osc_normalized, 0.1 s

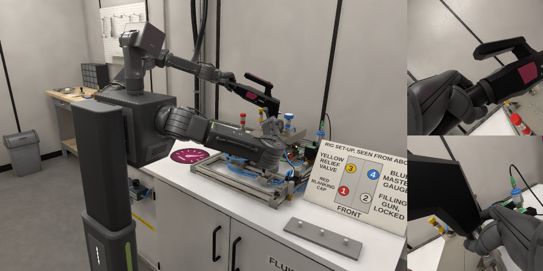R 714 -221 238, 53 76 -38, 82 -57 0, 26, tips 15 20 104, 21 57 105, 10 60 105, -8 36 48, -18 35 43. L 643 -29 419, 58 -6 -81, -80 10 -59, 13, tips 16 -15 102, 18 -50 107, 4 -31 101, -9 -39 99, -22 -43 91. Base. Camera -544 -817 650, 73 60 -33, 64 -77 0

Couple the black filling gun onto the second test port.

[-0.024, -0.074, 0.061, 0.001, -0.008, 0.029, -0.49, -0.005, -0.055, -0.005, -0.004, 0.057, -0.008, -0.017, 0.057, -0.006, 0.000, -0.008, 0.016, 0.000, -0.008, 0.015, -0.006, -0.004, 0.003, 0.000, 0.000, 0.000, 1.00, 0.000, 0.000, 0.000, 0.000, 0.000, 0.000, 0.000, 0.000, 0.000, 0.000, 0.000, 0.000, 0.000, 0.000, 0.000, 0.000, 0.000, 0.000]
